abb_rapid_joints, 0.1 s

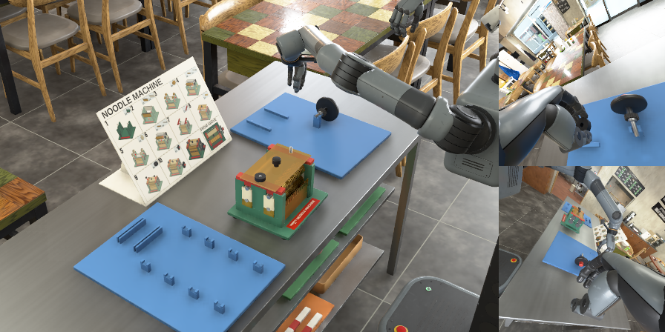R joints 131 110 -113 106 139 -80 -51, 469 -358 279, -1 -1 -100, 33 94 -1, 31, tips 17 23 123, 26 70 125, 6 70 125, -15 70 121. L joints 106 35 -100 63 138 -47 -33, 689 -26 148, 0 0 -100, -38 93 0, 20, tips 16 -27 123, 25 -64 124, 6 -63 124, -14 -58 121. Torso joints 577. Base. Camera -263 1582 1172, 47 -66 -59, -81 -58 0
T_ROB_R: MoveAbsJ [131.0,109.6,-113.1,105.7,138.8,-79.7,-51.3], vmax, fine, tool0;
T_ROB_R: g_MoveTo 30.6;
T_ROB_R: Set_thumb [16.7,23.2,123.3];
T_ROB_R: Set_index [25.7,70.4,124.5];
T_ROB_R: Set_middle [5.6,70.3,124.7];
T_ROB_R: Set_ring [-14.7,70.4,121.2];
T_ROB_L: MoveAbsJ [105.5,34.5,-100.2,63.3,137.6,-46.7,-32.9], vmax, fine, tool0;
T_ROB_L: g_MoveTo 20.3;
T_ROB_L: Set_thumb [16.0,-26.8,123.2];
T_ROB_L: Set_index [25.1,-64.0,124.2];
T_ROB_L: Set_middle [5.6,-63.2,124.5];
T_ROB_L: Set_ring [-13.6,-58.1,121.2];
Set_torso [576.8];
Set_base [0.0,0.0,0.0];

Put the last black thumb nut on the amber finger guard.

T_ROB_R: MoveAbsJ [131.0,109.6,-113.1,105.8,138.7,-79.6,-51.2], vmax, fine, tool0;
T_ROB_R: Set_thumb [16.7,23.4,123.3];
T_ROB_R: Set_index [25.7,70.5,124.0];
T_ROB_R: Set_middle [5.6,69.9,124.7];
T_ROB_R: Set_ring [-14.6,69.9,121.2];
T_ROB_L: MoveAbsJ [107.0,41.3,-99.3,69.9,137.6,-48.4,-33.8], vmax, fine, tool0;
T_ROB_L: g_MoveTo 5.2;
T_ROB_L: Set_thumb [19.3,-49.7,116.2];
T_ROB_L: Set_index [24.1,-49.1,119.2];
T_ROB_L: Set_middle [5.6,-55.2,121.5];
T_ROB_L: Set_ring [-13.2,-58.8,121.2];
Set_base [0.1,0.0,0.0];
